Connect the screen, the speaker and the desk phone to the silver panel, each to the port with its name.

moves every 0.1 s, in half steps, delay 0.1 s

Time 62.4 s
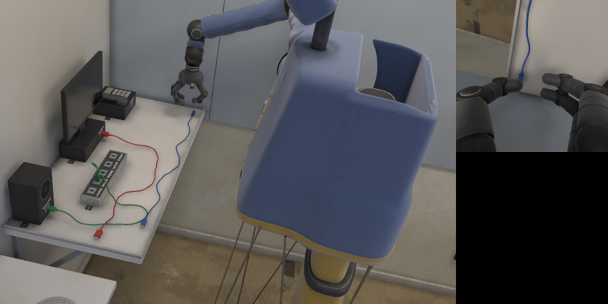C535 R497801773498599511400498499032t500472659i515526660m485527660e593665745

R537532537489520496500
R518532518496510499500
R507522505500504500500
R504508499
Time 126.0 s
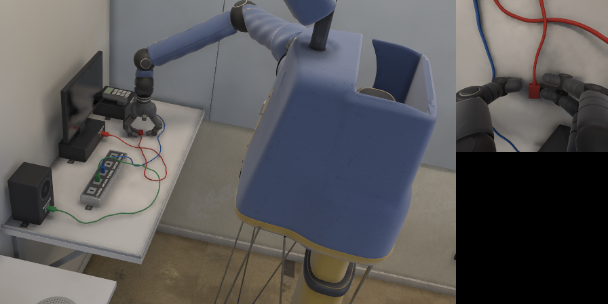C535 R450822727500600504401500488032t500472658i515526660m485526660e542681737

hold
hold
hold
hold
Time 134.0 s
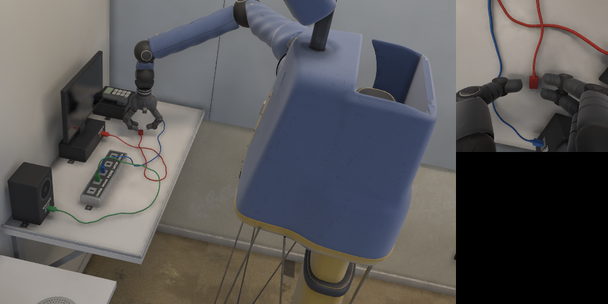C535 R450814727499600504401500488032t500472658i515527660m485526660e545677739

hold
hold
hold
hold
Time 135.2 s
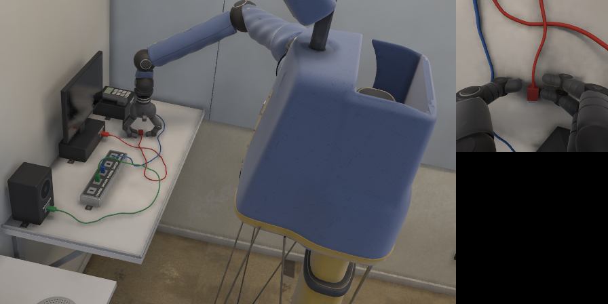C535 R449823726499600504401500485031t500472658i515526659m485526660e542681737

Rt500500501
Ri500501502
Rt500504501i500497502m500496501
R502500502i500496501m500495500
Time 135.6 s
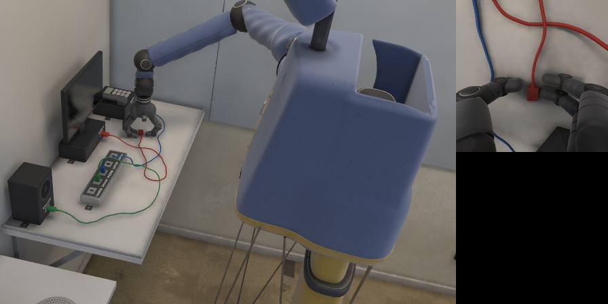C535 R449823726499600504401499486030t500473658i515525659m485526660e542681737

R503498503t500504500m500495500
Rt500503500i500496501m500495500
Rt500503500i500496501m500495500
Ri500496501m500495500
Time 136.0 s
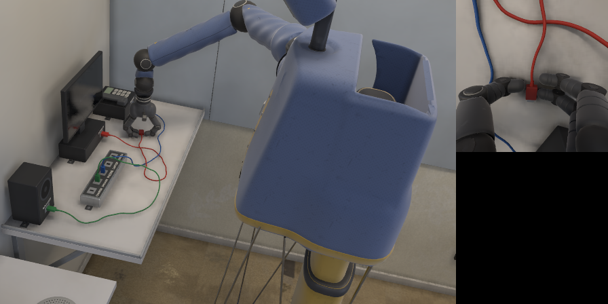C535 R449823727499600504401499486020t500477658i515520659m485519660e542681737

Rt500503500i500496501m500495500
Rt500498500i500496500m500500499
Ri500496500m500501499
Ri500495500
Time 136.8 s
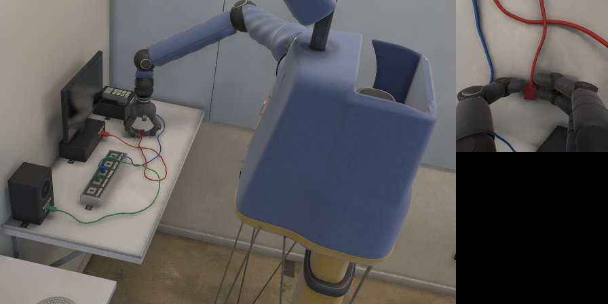C535 R449823727499600504401499486016t500477658i515511659m485519660e542681737

Ri500496500
Ri500496500
Ri500495500
hold
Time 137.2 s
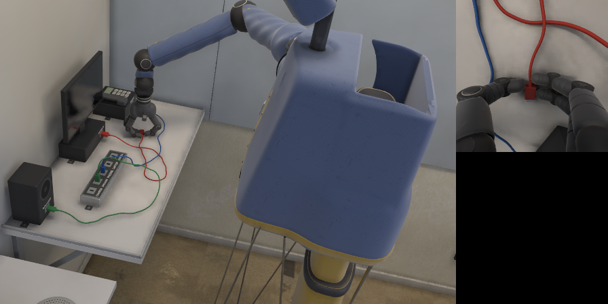C535 R449823727499600504401499486014t500476658i515507660m485519660e542681737

Rt500506499i500498499m500497499
Rt500515494i500493495m500490496
Rt500522489i500486491m500484492
Rt500523486i500483489m500482490
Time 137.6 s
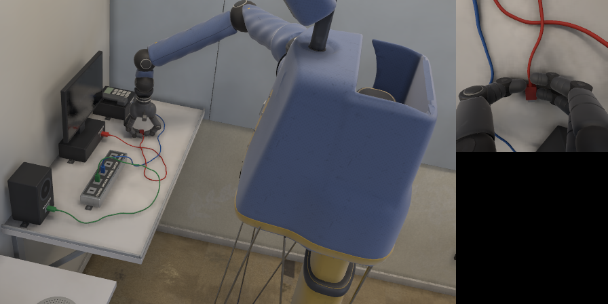C535 R449823727499600504401499486009t500480658i515505659m485518660e542681737

R502498498
Rt500518490i500486492m500483492
Rt500515493i500489494m500486494
Rt500517491i500487493m500484493
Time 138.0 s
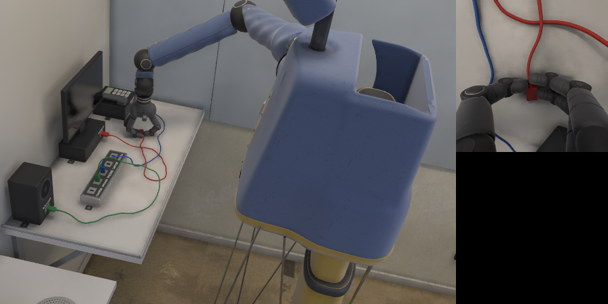C535 R449823727499600504401499486008t500481657i515504659m485519660e542681737

Rt500519489i500485491m500481491
Rt500521487i500483489m500480489
R502494498
R502488498m500480490
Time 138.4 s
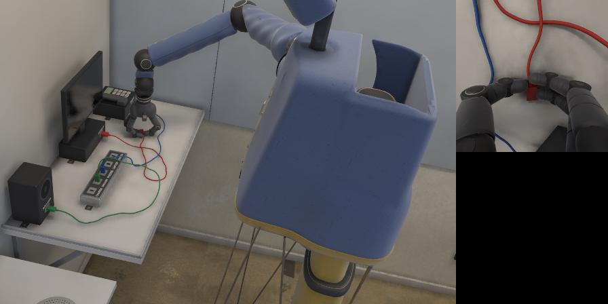C535 R449823727499600504401499485007t500481657i515504659m485519660e542681737

R502478498t500520488i500485490e498492500
R502470498t500517491i500487492m500483492e496488501
R500460498t500516492i500488493m500485493e498482502
R502458498e505488503
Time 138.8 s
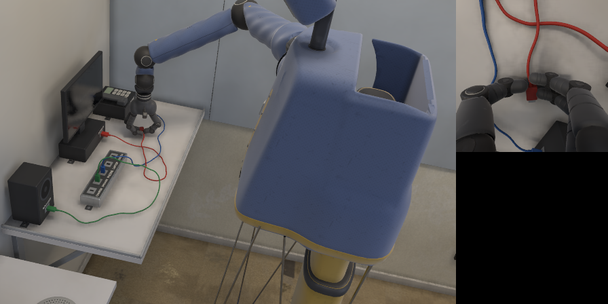C535 R449818727499600504401499485008t500481658i515504659m485519661e543678738

R502468498m500484493e502494502
hold
hold
hold
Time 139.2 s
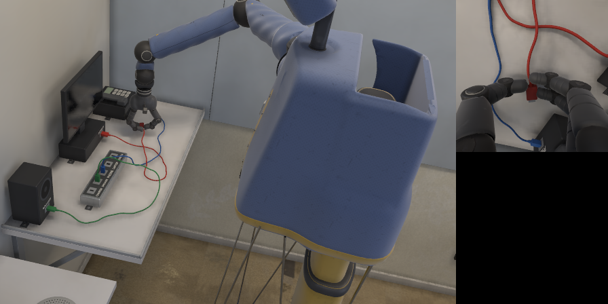C535 R449814727499600504401500485008t500481658i515504660m485519661e544676739

R501490487492502500500
R503482477484506501500
R505476468474508504500
R508472461466510505500t500517490i500487491m500483491
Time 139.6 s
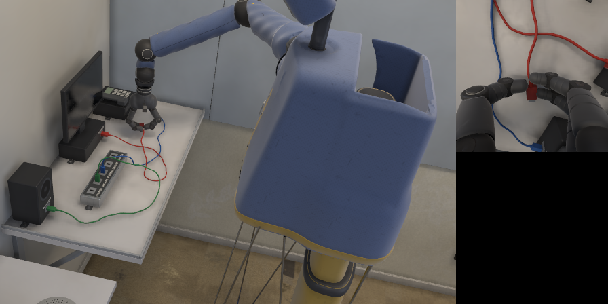C535 R450812723498600494401497489008t500481658i515504660m485519661e548676740

R507468456462512506500t500519489i500485490m500481490
R506468454461512507500t500521487i500483489m500479489
R504470452461512507500t500522486m500479488
R504470452461512507500
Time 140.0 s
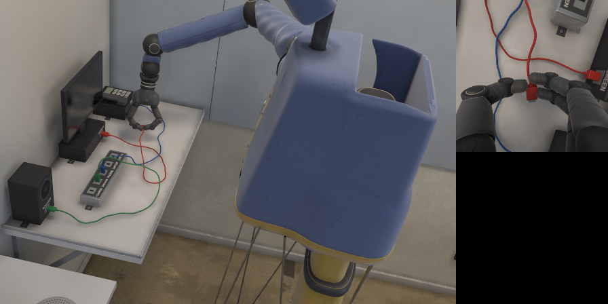C535 R451806713492594468400491499007t500482658i515504660m485519661e556677741

R505472450460512505500
R505474450460512505500e523510503
R503474448460510505500
R504474446460510505500
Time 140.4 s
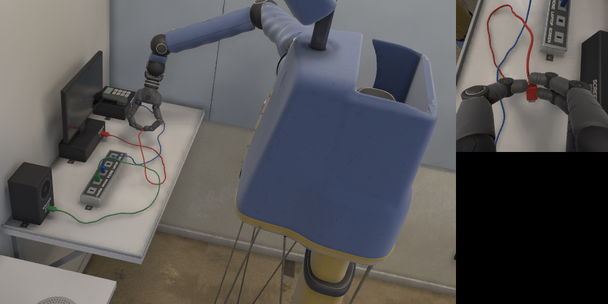C535 R451800702486582444401490510007t500482658i515504660m485519661e563678742

R504476444458510503500
R504480444458510503500
R501484440460510503500
R501486438460510503500
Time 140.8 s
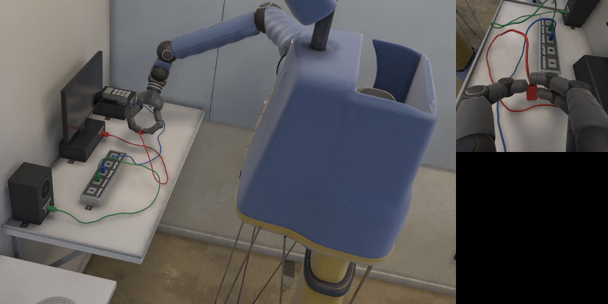C535 R451796690480563425402493520007t500482658i515504660m485519661e567683742

R500488434459508501500
R499488433457508501500
R493490432457508501500e496550491
R486492438457506501500e492560483
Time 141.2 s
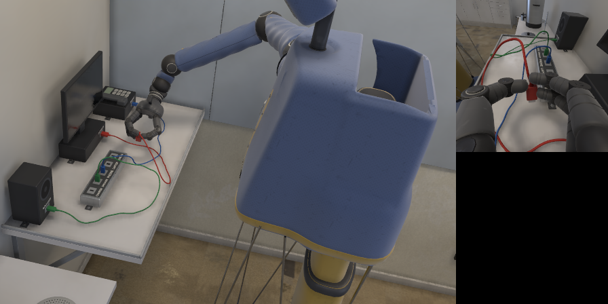C535 R451793678476542412403499526007t500482658i515504660m485519661e569690741

R464494449459506501500e476574477
R442498461461506498500
R418502483465504499500
R410508501473504500500
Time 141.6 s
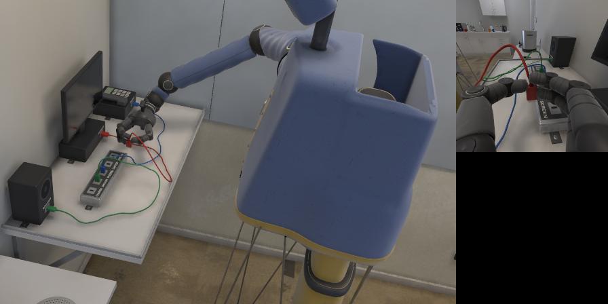C535 R441792669473516405404507528007t500482658i515504660m485519661e564703737

R428518508482502500500
R460524503490502500500
R485518499
R500506498t500520488m500479489
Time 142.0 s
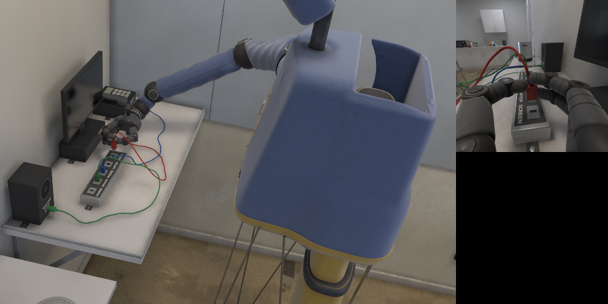C535 R428796671472505404405511528007t500482658i515504660m485519661e551715730

R502500500t500517490i500486491m500482491
Rt500516492i500488493m500483492
hold
Rt500516491
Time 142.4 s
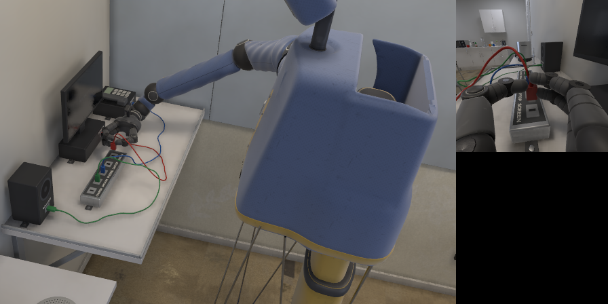C535 R428797671472505404405511528007t500481658i515504660m485519661e550717729

hold
R503498497
R504508499500504502500
R504518501501508504500
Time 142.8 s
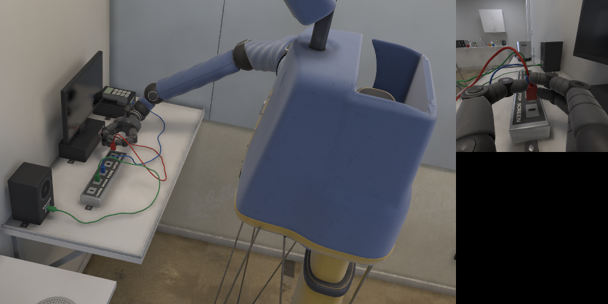C535 R428798671471505404405510529008t500481658i515504660m485519661e551717729

R505520503
R502514500498504502500
R498512492
R499510486
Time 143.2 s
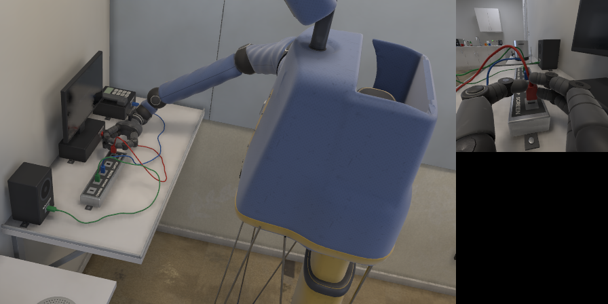C535 R428802671468504405406509532008t500481658i515504660m485519661e552721727

R500506490
R501508496
R502514498t500519489i500485490m500481490
R502518498t500521488i500484489m500480489
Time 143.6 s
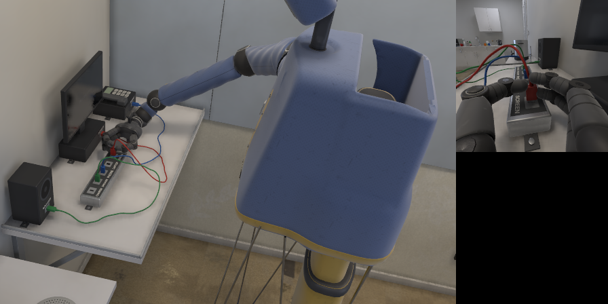C535 R428804671468504405406508532007t500481658i515504660m485519661e551722726

R502520500t500523486i500482488m500478488
R504520499
R502516498
hold
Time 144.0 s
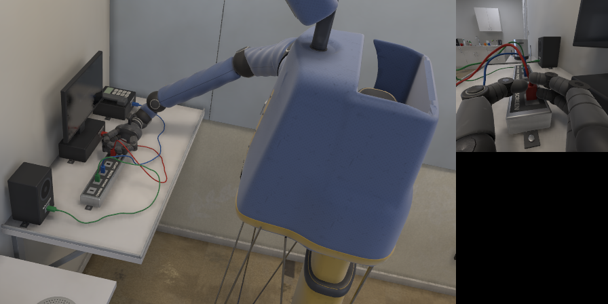C535 R428805671468504405406508532007t500481658i515504660m485518661e550723726

hold
hold
R502508498
R502502498
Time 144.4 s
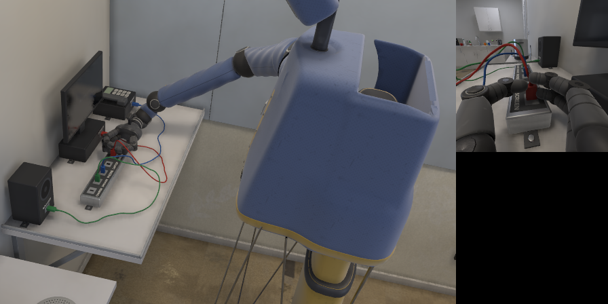C535 R428805671468504405406508532007t500481658i515504660m485518661e550723726

R500498498500500500500
R500494498
hold
hold
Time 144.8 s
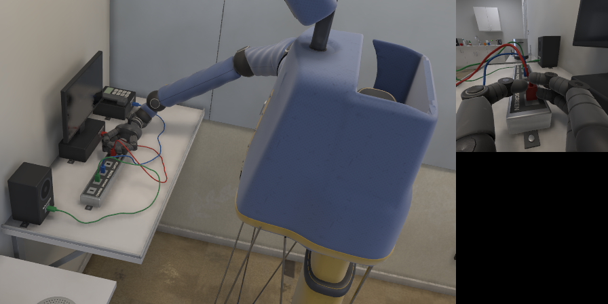C535 R428805671468504405406509533007t500481658i515503660m485518661e551723726

R502502498
R502506498
R502508498
hold
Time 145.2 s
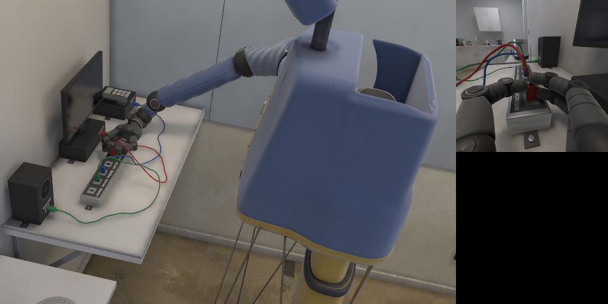C535 R428805671468504405406508533007t500481658i515503660m485518661e551723726

hold
R500506498t500519489i500487491m500482490
R500502498t500505497i500505499m500496497
Rt500487503i500526503m500513502
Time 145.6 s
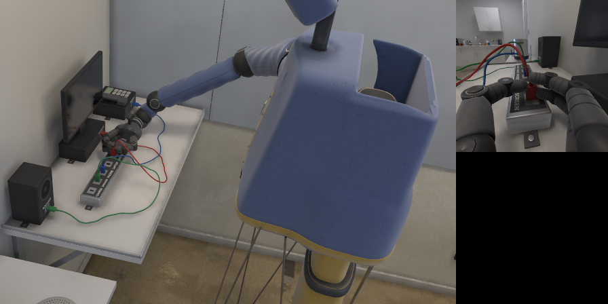C535 R428805671468504405406508533007t500481658i515503660m485518661e550723726

Rt500481505i500533504m500519503
Rt500479505i500529504m500520503
Rt500488502i500515501m500511501
Rt500497500i500505500m500503500
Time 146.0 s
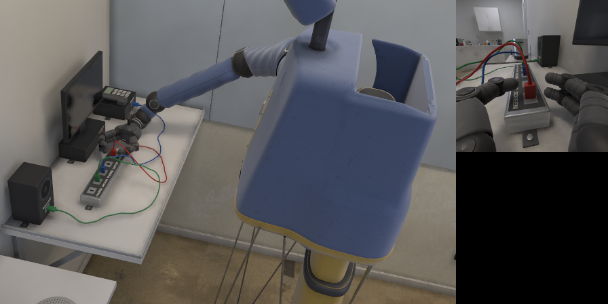C535 R427806671468504405406509532054t500460663i515536664m485538664e550723726

R506496499502500500500
R506494509508500498500
R509492521515500495500
R510490528521500493500e495442526
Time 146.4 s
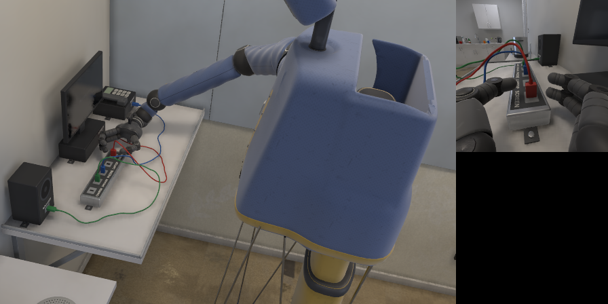C535 R428806672468508406406508533053t500461663i515537664m485537664e551721727

R513488532527500492500e496434529
R516486537528500490500e498432529
R521486540528498490500
R528482553532498489500
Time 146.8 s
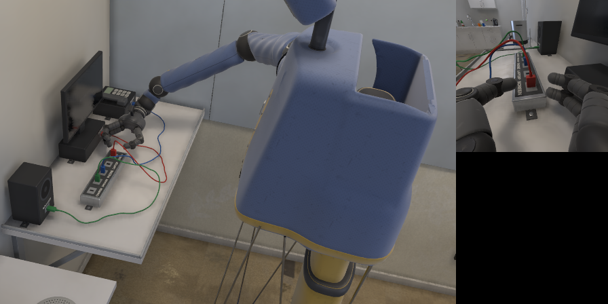C535 R432804681469529410407508535053t500461663i515537664m485537664e553705734

R536476562536500488500
R547474563538500487500
R552470560538500487500
R557462547539500489500
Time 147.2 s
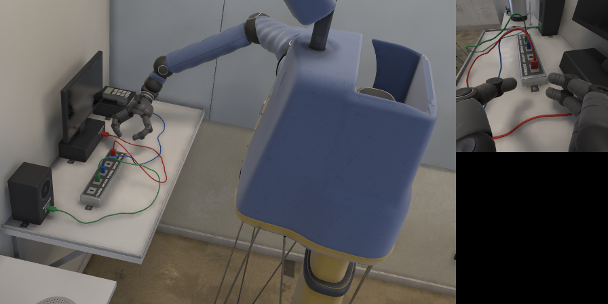C535 R439801693471551419407507537053t500461663i515537664m485537664e558692739

R561456534539500491500
R570448519539500491500
R575440508539502493500e579438513
R578436501539502493500
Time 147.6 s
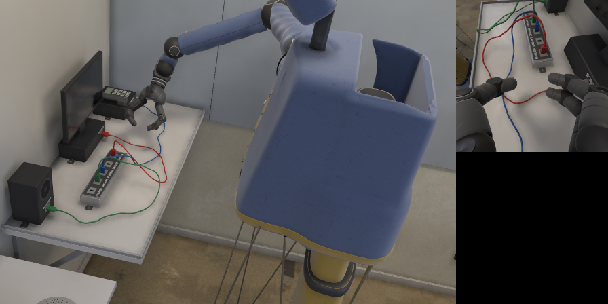C535 R453793701474573437408502540053t500461663i515537664m485537664e573678744

R577436497539504493500
R575440498538504494500
R569444497534502495500
R554456496528500496500
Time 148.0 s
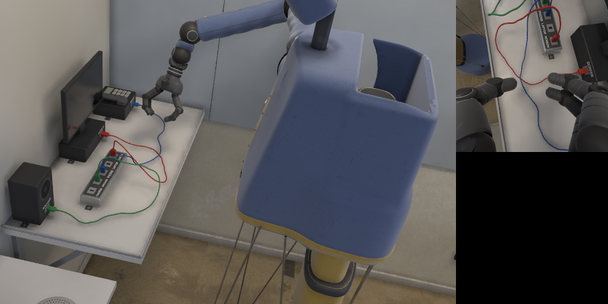C535 R470781702475588461410493542053t500461663i515537664m485537664e592667745

R538468496520500498500
R520484496
R505492497502500498500
hold
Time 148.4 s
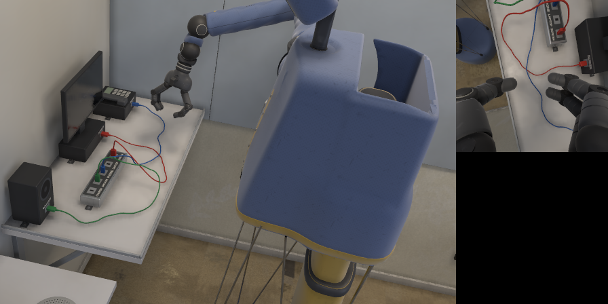C535 R477776702475593472410489542053t500461663i515537664m485537664e600664744

hold
hold
R503496497
hold
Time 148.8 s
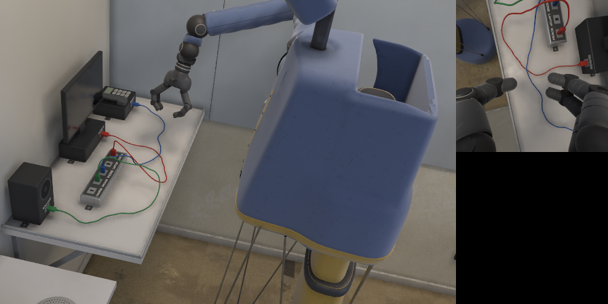C535 R476776702476593472410490542053t500461663i515537664m485537664e599665744

hold
hold
hold
hold
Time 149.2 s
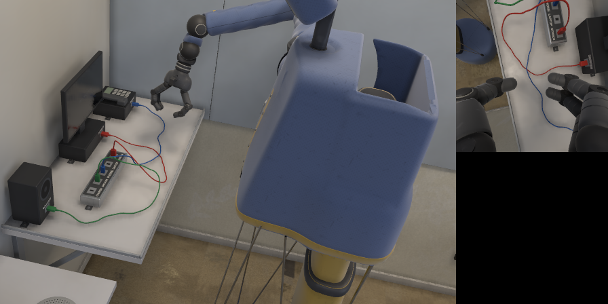C535 R476776702476593472410490542053t500461663i515537664m485537664e599665744

hold
hold
hold
hold
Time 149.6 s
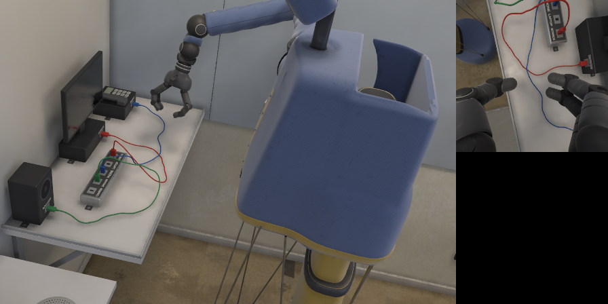C535 R476776702476593471410490542053t500461663i515537664m485537664e599665744

hold
hold
hold
hold
